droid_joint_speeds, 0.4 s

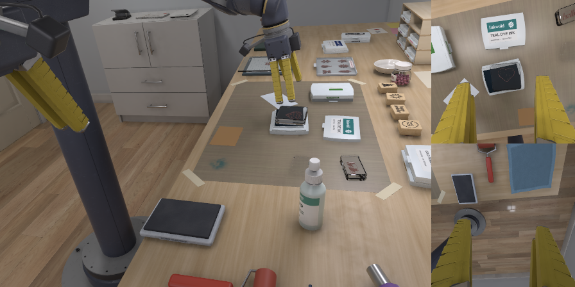R joints 80 50 -75 83 123 -118 61, 653 -400 264, 0 0 -100, 19 -98 0, 110. L joints 54 32 -59 88 85 -112 98, 676 242 96, 20 7 -98, 30 -96 -1, 110. Camera 1021 -519 447, -54 67 -51, 81 58 -10

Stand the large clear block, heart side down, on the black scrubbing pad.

[0.00, 0.01, 0.00, 0.01, 0.00, 0.00, -0.01, 0.00, -0.06, -0.05, 0.01, -0.10, -0.18, 0.16, -0.11, 0.00]
